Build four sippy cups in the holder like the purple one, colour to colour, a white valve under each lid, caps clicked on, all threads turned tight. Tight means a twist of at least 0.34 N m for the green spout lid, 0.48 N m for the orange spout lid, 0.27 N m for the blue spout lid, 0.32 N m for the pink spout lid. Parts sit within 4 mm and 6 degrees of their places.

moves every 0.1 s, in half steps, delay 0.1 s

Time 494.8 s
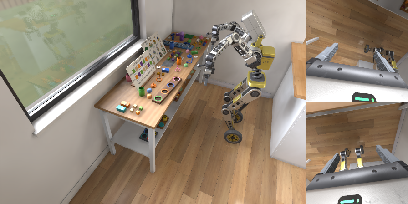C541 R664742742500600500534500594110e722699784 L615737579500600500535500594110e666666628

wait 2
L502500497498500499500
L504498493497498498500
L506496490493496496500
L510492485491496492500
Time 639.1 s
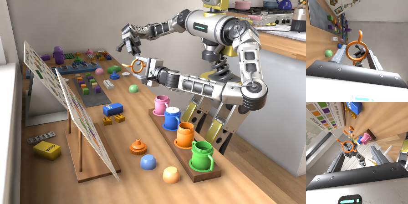C525 R478589565519546413539577550080e499579675 L483588529430498572516402513063e586591458

R447530600548498512500
R447536600548498512500
R447542598548498512500
R447546598546498512500
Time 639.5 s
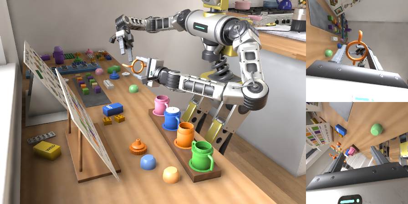C525 R467595587515574435532559574080e500569680 L483588529430498572516402513063e587591458

R449550598546498512500
R448552596546496512500
R448554594546498512500
R450556594544498512500
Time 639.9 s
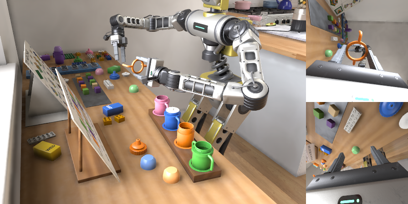C525 R454608611508594468526529592080e499567679 L483588529430498572516402513063e587591458

R454554591542498511500
R457552585540498511500
R464540565531498508500
R476528544521500505500
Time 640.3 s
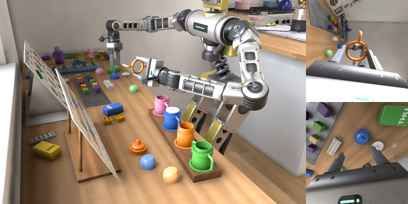C525 R446617627502600493524506597080e499568679 L483588529430498572516402513063e587591458

R489514520511500505500
hold
R500500500
hold
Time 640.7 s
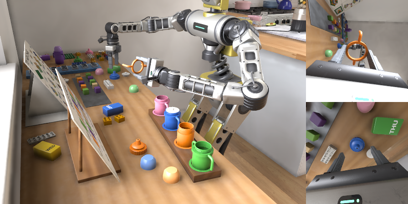C525 R443620631499600500523500597080e498568678 L483588529430498572516402513063e587591458

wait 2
R502522500500500498500
R502544500
R502558500
R502562500e499510496
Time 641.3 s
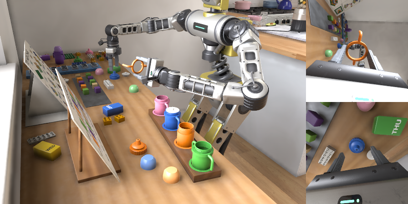C525 R444625631500600500523500597080e499570678 L483588529430498572516402513063e587591458

R500554500
R500536500
R500518500
hold
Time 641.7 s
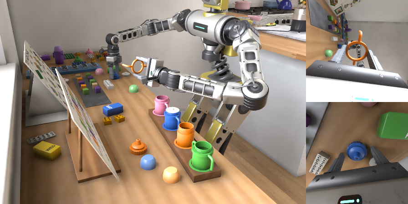C525 R444636631501600500523500597080e499572677 L483588529430498572516402513063e587591458

R500500500
R500500500500500500471
hold
hold
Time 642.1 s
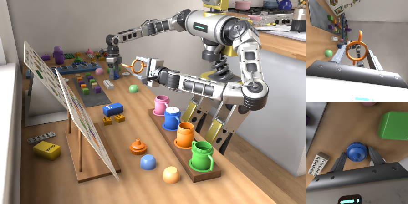C525 R444637631500600500523500597059e499572677 L483588529430498572516402513063e587591458

hold
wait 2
R500476500 L510500485490508501500
R500448500 L522498469478516503500
R500426500 L532498453468524504500
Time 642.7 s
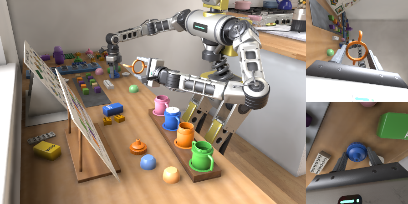C525 R444631631500600500523500597059e499571678 L486588526435503576518404519063e588587456

R500418500 L539500444460532505500
R500430500 L542500438456534506500
R500452500 L542502436456536506500
R500476500 L542504436454536506500e496460486
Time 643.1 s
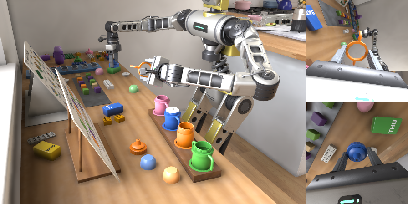C525 R444616631500600500523500597059e498567678 L495588512455526585530415542063e590577451

R500492500 L542506434454536506500e494458487
L542508434454536506500e493468491
L541508432456536506500e493478495
L541510430456536506500e491476495
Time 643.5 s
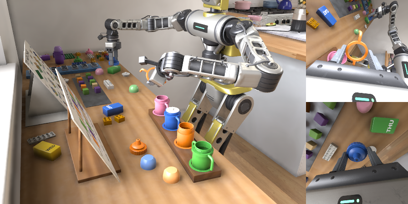C525 R444615631500600500523500597059e498567678 L504589497475553581548434558063e589570449

L541512430454536506500
L541516428454536506500
L540518426454536506500
L540522424454534506500
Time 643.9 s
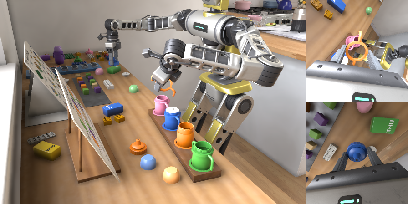C525 R444615631500600500523500597059e498567678 L512592483490575566565455561063e588566449

L540524424454534506500
L540528424454536506500
L538530424454536506500
L536528423454534506500
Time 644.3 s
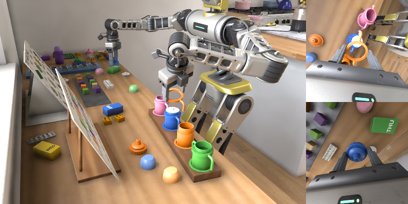C525 R444615631500600500523500597059e498567678 L521597466500593537582479553063e591563448

L536530423456534506500
L533542431460532505500
L526552442466526505500
L514550466480516503500
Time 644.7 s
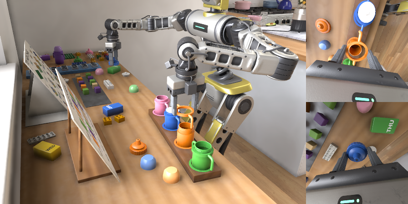C525 R444615631500600500523500597059e498567678 L529606450501600506594497534063e598561448

L504540487492506501500
L502524498
hold
hold
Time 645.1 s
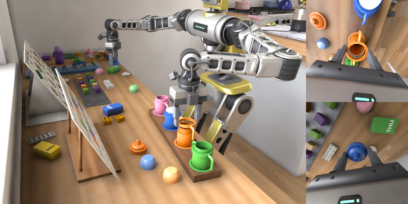C525 R444615631500600500523500597059e498567678 L530613447500600500595500530063e602562449

hold
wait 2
L498502502502496500500
L498504502504494501500
L498504502504496501500
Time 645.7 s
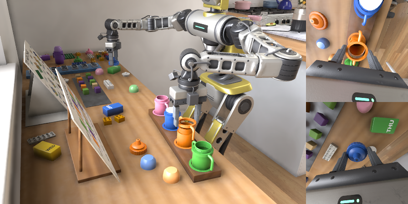C525 R444615631500600500523500597059e498567678 L530613447500600501595499532063e602562449

L500502500504496499500
L500502502504494499500
L500502502502494502500
L500502502502496502500
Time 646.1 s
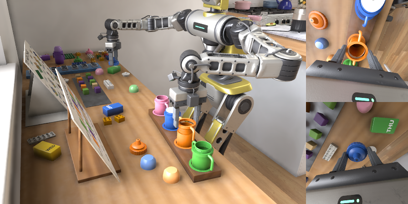C525 R444615631500600500523500597059e498567678 L530614448500600504594499535063e602562449

L498504502502496500500
L498506500502496500500
L500508500
L500510500
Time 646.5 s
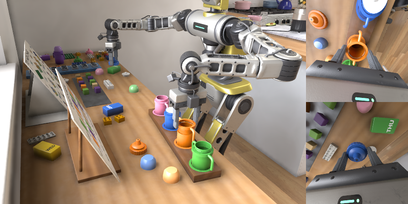C525 R444615631500600500523500597059e498567678 L529615448499600505593499538063e602562449

L500512500
L500512500
L500510500
L500510500
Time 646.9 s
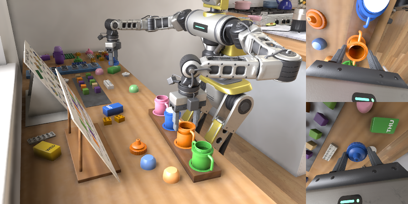C525 R444615631500600500523500597059e498567678 L529617448499600505593499538063e602563449

L500510500
L500510500
L500508500
hold
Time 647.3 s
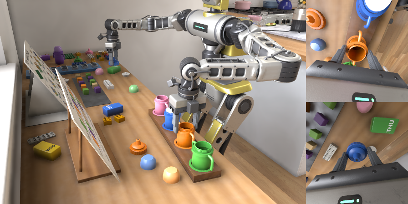C525 R444615631500600500523500597059e498567678 L529620448499600505593499538063e602563449

hold
hold
L500500500500500500513
hold
hold
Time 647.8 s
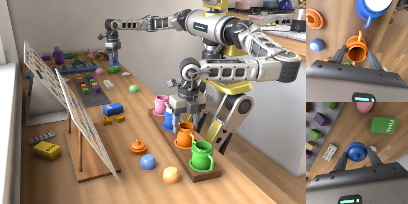C525 R444615631500600500523500597059e498567678 L529620448499600505593499538076e602563449

hold
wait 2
R506486483501492504500 L502476500
R511470464499482508500 L500450500500498500500
R517454449498474512500 L490430513500492500500
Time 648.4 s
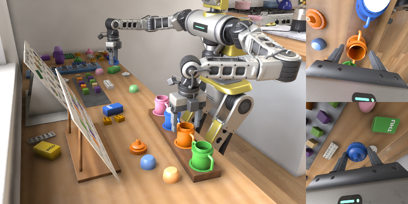C525 R445613629498600500519501598059e498567678 L530616448499600505592499538076e602563449

R522446437498468514500 L479426535500484502500e475486495
R523440428496464517500 L464442561502474502500
R524438426496464517500 L454464579502466502500
R524436426496464517500e472494471 L449476588503462504500
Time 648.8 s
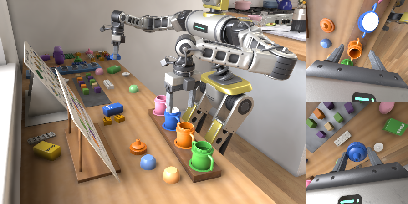C525 R449601614487599496494504600059e495567675 L524602458497600506586499552076e597561448

R524438426496462517500 L447478588501460504500
R526438426496462517500 L448478590501460504500
R524438426496464517500e467478462 L448478590503462504500
R523438428496466517500e469458466 L451478585503462504500
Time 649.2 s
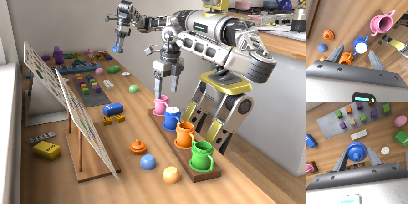C525 R455587598476596488465503594059e488566668 L512597477493600505567501575076e582563449

R523444434496468515500e473464465 L454480579503464504500e428494518
R519458449497476510500e480472472 L464486561502472502500e442482516
R514472466499484506500e488474483 L475490542502482502500e463484511
R506484483499490504500 L489494522e483496506
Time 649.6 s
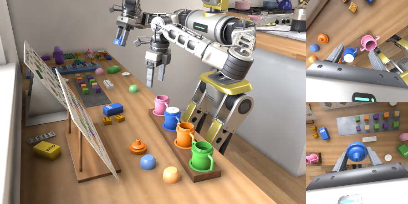C525 R459576585470593481446500584059e482558660 L503593493490599504547502588076e566562452

L497498506500498500500
hold
L500500500
hold
B500500505
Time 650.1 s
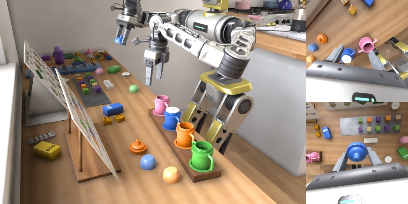C525 R460575584469593479444500583059e481556659 L502593495490599503545502589076e564561453

B500500513
B499500523
R500500498 B499500532
R502500498 L502500498 B499500540
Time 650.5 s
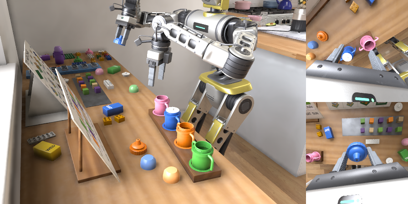C525 R460575578470593477440500580059e476556653 L507593491490599503541502591076e572561453

B499500548
B499500555
L502500500 B498500561
R500500498 L502500500500498500500 B498500567
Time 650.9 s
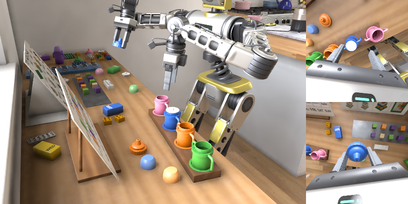C525 R462575559474593473428500570059e466556635 L522593480489599501526502596076e594561453

B498500572
B498500575
B498500577
B498500579
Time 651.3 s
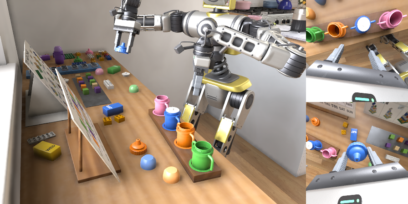C525 R470575533481593468414500552059e457556607 L546593470489599499503502600076e623561460

B498499580
B498499579
B498500576
B498500573
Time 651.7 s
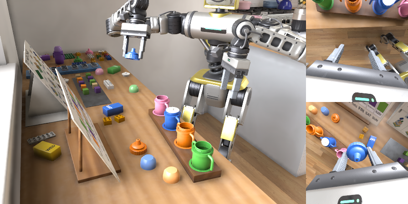C525 R485575508489593465404500529059e454556577 L574593465490599496479502598076e651561474

B499500570
B499500565
B498500558
B498500551
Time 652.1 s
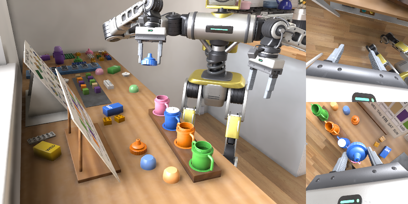C525 R500575491496593463401500511059e456556557 L596593466491599494461502592076e667561487

B499500544
R498500500 L498500500 B500500536
B500500528
L498500500 B499500519
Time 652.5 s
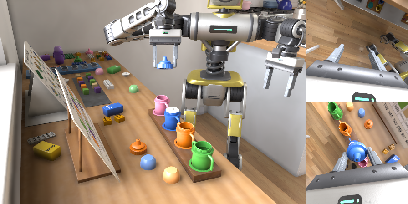C525 R514575481502593463400500496059e462556538 L612593470491599493447501585076e681562502

B499500509
R498500502 L498500498500502500500
L498500498
hold
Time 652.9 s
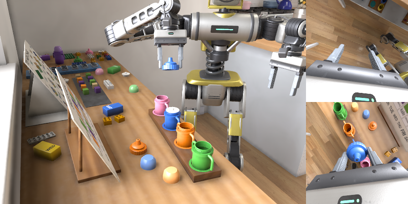C525 R517575479502593463400500493059e462556536 L615593471492599493446502584076e682562503

hold
R502504500500488502500 L490500497494512501491
R504510499503474506500 L479502495486524502500
R504516499503460508500 L469502492480536501500
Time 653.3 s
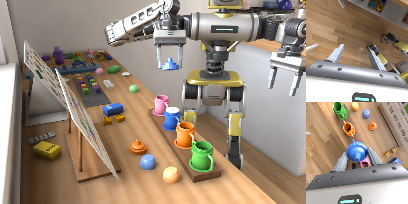C525 R517575480503593463401499490059e462557537 L614593471491599491449503586066e681562503

R506520499503450510500 L460502491476544501500
R506522497504446512500 L455502492472548502500
R506522499504446512500 L455502492472550502500
R506522499504444512500 L455502492472550502500
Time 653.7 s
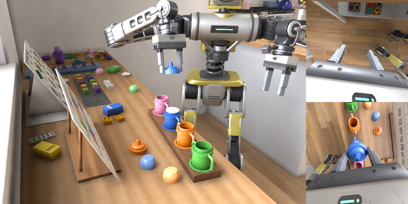C525 R518579479509594468411493456059e462558537 L606593469485596477478519596067e679563502

R504522499504444512500 L455502494470550502500
R504522499504444512500 L457502494470550500500
R506522499504444512500 L457502496472550500500
R506522499504444512500 L457504496472550500500
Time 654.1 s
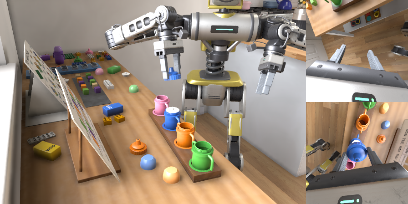C525 R519585479513596476442488419059e463561536 L595594467472589463519543588067e678566501

R504522501504444512500 L457504498470548500500
R504522501504444512500 L456502500470548500500
R504522499504444512500 L456502500469548498500
R502522500504446512500 L456504500467548498500e498504500
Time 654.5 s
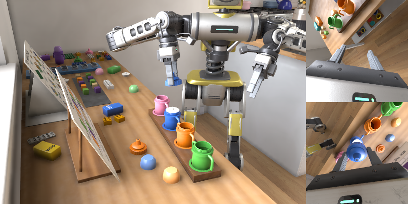C525 R520589479513598484477487403059e464562534 L586595467459581458546558567067e678568502

R502522500503446510500 L456506502467548498500
R504522499503444510500e510500487 L456506502467548498500
R502522498504444512500e512500484 L454508504467546496500
R502520498504444512500e512500484 L454508506465546497500
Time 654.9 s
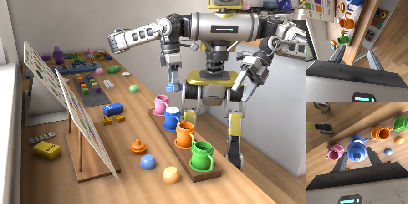C525 R521594479510599492520490403059e466563531 L576596467444571457565569530067e677569502

R502522500504444512500 L452508506463544497500
R502520500504446512500 L451510509463544497500
R502520498503452510500 L449514513461542495500
R500516498501462508500 L448516515459540493500
